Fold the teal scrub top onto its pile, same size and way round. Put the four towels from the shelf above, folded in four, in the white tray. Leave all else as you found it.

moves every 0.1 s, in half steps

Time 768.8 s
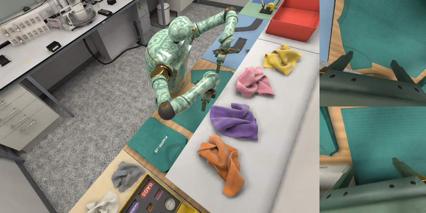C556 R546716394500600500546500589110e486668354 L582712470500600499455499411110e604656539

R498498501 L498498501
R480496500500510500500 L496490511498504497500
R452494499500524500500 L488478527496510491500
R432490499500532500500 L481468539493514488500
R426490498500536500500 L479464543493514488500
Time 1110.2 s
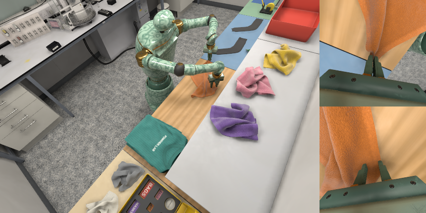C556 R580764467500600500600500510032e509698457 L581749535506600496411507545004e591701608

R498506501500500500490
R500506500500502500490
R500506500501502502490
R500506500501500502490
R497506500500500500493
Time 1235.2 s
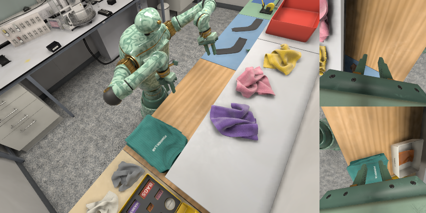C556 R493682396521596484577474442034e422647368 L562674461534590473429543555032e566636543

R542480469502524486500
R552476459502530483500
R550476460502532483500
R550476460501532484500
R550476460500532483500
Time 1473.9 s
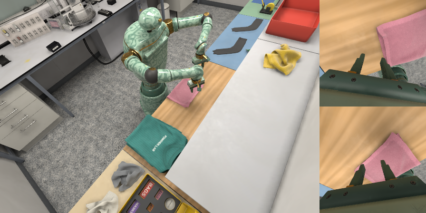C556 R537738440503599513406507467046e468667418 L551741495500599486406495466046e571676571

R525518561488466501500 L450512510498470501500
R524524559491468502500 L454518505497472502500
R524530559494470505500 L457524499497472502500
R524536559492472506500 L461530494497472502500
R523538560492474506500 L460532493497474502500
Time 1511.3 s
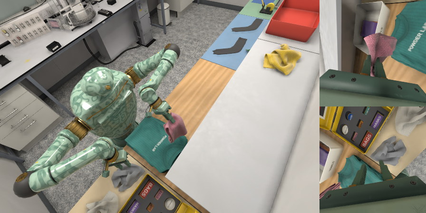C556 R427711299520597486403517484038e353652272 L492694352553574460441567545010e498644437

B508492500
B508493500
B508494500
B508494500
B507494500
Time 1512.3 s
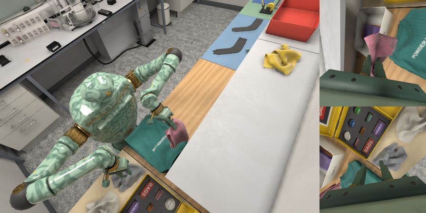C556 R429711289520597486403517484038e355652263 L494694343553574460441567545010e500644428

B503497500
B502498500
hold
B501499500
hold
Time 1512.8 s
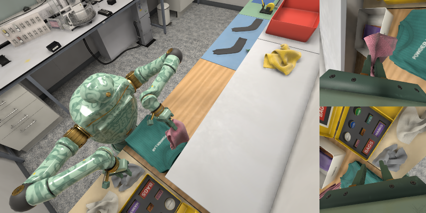C556 R429711288520597486403517484038e355652262 L495694342553574460441567545010e500644426

hold
B501500500
B502499500
B502498500
B502498500
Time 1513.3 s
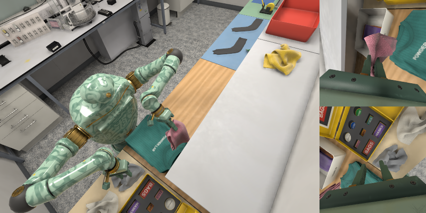C556 R429711287520597486403517484038e355652261 L495694341553574460441567545010e501644425

B503497500
B503497500
B503497500
B504497500
B504497500
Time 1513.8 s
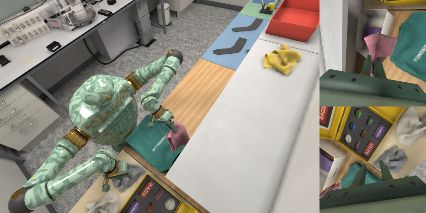C556 R430711285520597486403517484038e356652259 L495694338553574460441567545010e501644423

B504497500
B504496500
B504496500
B504496500
B504497500
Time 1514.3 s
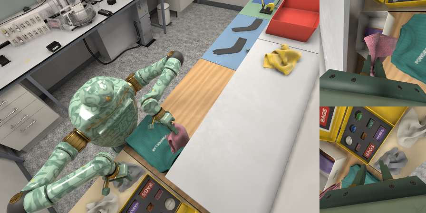C556 R430711282520597486403517484038e356652256 L496694335553574460441567545010e502644420

B504497500
B503497500
B503497500
B503497500
B503498500
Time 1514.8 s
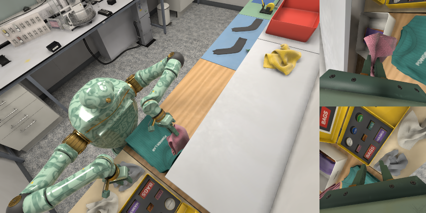C556 R431711280520597486403517484038e357652253 L496694333553574460441567545010e502644418

B502498500
hold
B501499500
hold
hold
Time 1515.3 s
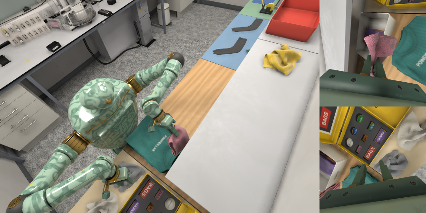C556 R431711279520597486403517484038e357652253 L496694332553574460441567545010e502644417

hold
hold
L513500488492500489500
L529502476483500478500
L534504469478500471500
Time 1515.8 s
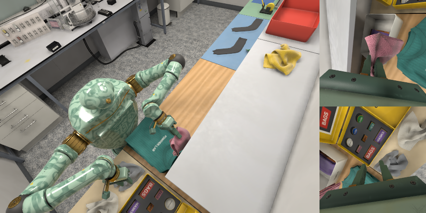C556 R431711279520597486403517484038e357652253 L501695329561565455448576539011e503646416

L534500469477500470500
L531502472477500470500
L531502474476500471500
L529502476474500469500
L529502478476500468500
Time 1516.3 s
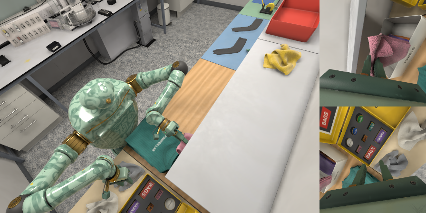C556 R431711279520597486403517484038e357652253 L509696322574540445468592524010e506653410

L526504478477502470500
L527504480477502470500
Re500500500 L527502480476500468500e508540474
L527500480476500468500e506540471
L528496477477500470500e504540472
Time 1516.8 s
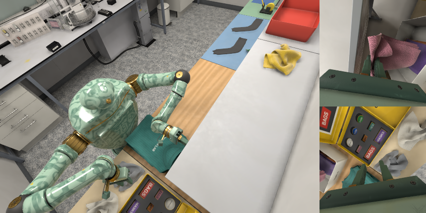C556 R431712279520597486403517484038e357652253 L517697316580504440497600502010e509663404

L530494477477500470500e504538475
L530492477477500470500e502534476
L530496477478502471500e500536473
L535496474480502473500e497528472
L537496473483500478500e494526469
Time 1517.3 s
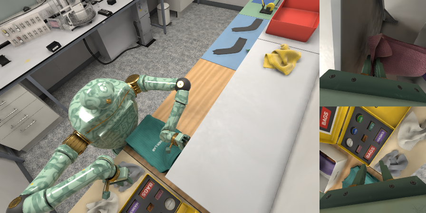C556 R431711279520597486403517484038e357652253 L526696309577473442522596483010e509672397

L522494483489500486500
L506498495
hold
hold
hold
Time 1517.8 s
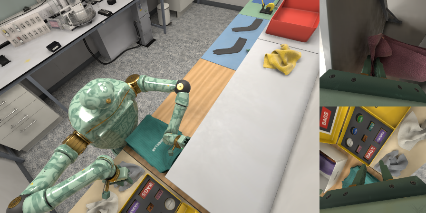C556 R431711279520597486403517484038e357652253 L528696307576468443525595481010e509674395

L500498500499500498500
hold
hold
hold
hold
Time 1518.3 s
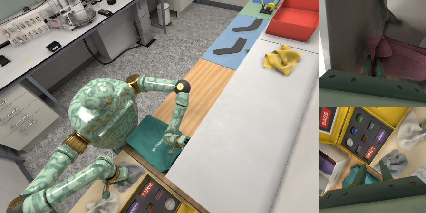C556 R431711279520597486403517484038e357652253 L528696307576468443525595481010e509674395

hold
hold
hold
hold
hold
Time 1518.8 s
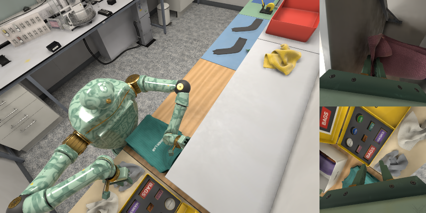C556 R431711279520597486403517484038e357652253 L528696307576468443525595481010e509674395

hold
hold
hold
hold
hold
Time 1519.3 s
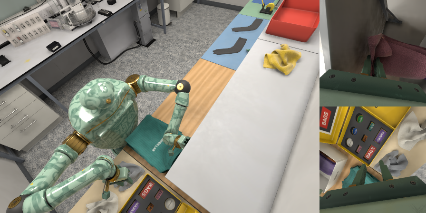C556 R431711279520597486403517484038e357652253 L528696307576468443525595481010e509674395

hold
hold
hold
hold
hold
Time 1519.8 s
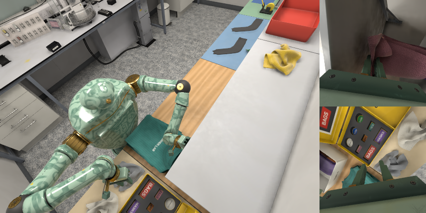C556 R431711279520597486403517484038e357652253 L528696307576468443525595481010e509674395

hold
hold
hold
hold
hold
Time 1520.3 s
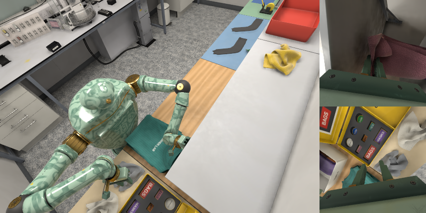C556 R431711279520597486403517484038e357652253 L528696307576468443525595481010e509674395

hold
hold
hold
hold
hold
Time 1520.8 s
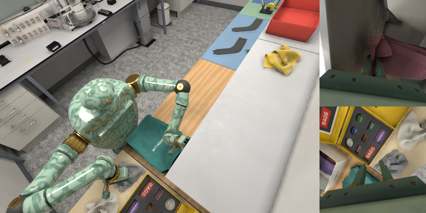C556 R431711279520597486403517484038e357652253 L528696307576468443525595481010e509674395

hold
hold
hold
hold
hold
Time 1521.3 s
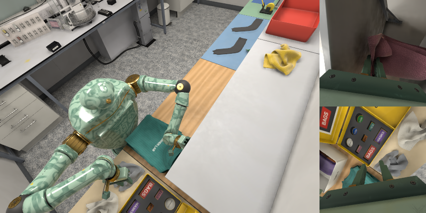C556 R431711279520597486403517484038e357652253 L528696307576468443525595481010e509674395

hold
hold
hold
hold
hold
hold
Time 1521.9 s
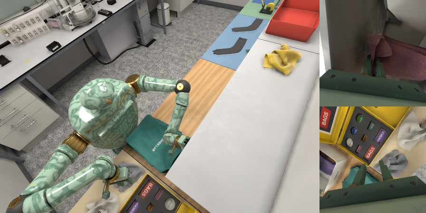C556 R431711279520597486403517484038e357652253 L528696307576468443525595481010e509674395

hold
hold
hold
hold
hold
hold
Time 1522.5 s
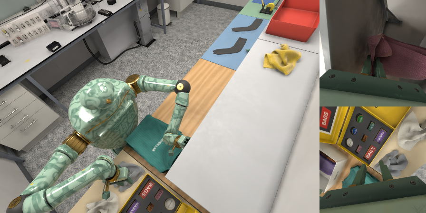C556 R431711279520597486403517484038e357652253 L528696307576468443525595481010e509674395

L484504512508500511500
L471512522518500524500
L466514528522500529500e502468526
L469516526523500530500e498466521
L473518520524500532500e498462524
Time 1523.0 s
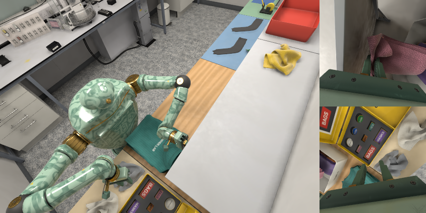C556 R431711279520597486403517484038e357652253 L523698312579488440510599492010e509668400

L478518517524500532500
L479516516524500532500
L479518516525500534500
L482522513527498532500
L484526512526500531500
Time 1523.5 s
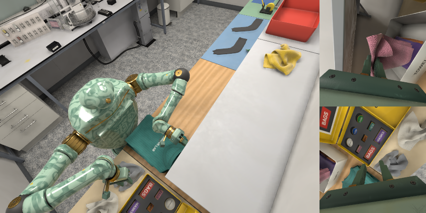C556 R431711279520597486403517484038e357652253 L517704316577528442478596517010e508660405

L486530511524500532500
L490534510524500532500
L500542500522500529500e496492498
L511548492518500524500
L526544481
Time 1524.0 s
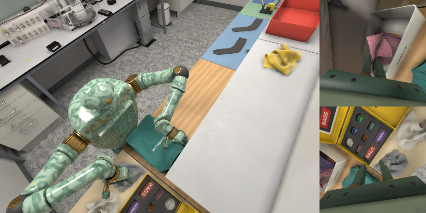C556 R431712279520597486403517484038e357652253 L516714317566557451455582534010e507658405

L536536475
L540534473
L538534471
L538532471
L538532471
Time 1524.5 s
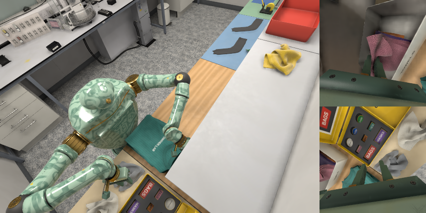C556 R431711279520597486403517484038e357652253 L526724309565559451453581535010e509666401

L538532471
L540532470
L540530470
L537528473
L522516483
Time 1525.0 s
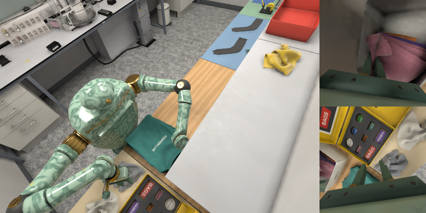C556 R431711279520597486403517484038e357652253 L537732301565558451453581535010e509674395

L509504496
hold
hold
hold
L500500500501500502500
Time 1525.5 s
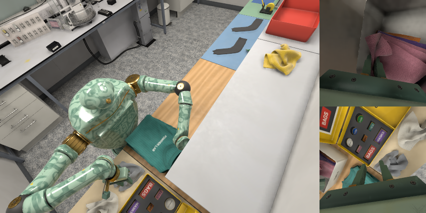C556 R431711279520597486403517484038e357652253 L538733300565558451453581535010e509675395

hold
hold
L499500498
L508508491501500502500
L518518481502500503500e492508476
L525522476502500503500
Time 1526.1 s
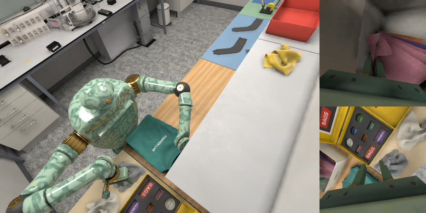C556 R431711279520597486403517484038e357652253 L539734299564559451453581536010e508676392

L525522476502500503500
L526524478502500503500
L525522476504500505500
L525524476505500506500
L523524478505500506500
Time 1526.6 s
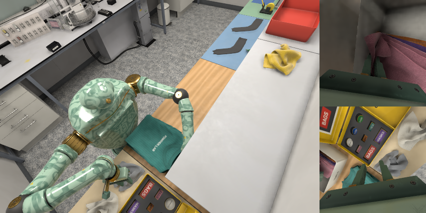C556 R431711279520597486403517484038e357652253 L546741292562563453450578538010e505681384

L523526478505500506500
L523524480505500506500
L514516489
hold
hold
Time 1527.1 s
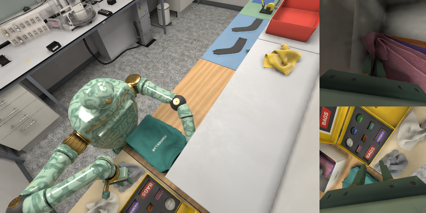C556 R431711279520597486403517484038e357652253 L551746287559567455447574540010e501686378

hold
L500500500
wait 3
L502490499499500498540
L503480498498500497540
L506480495494502499525
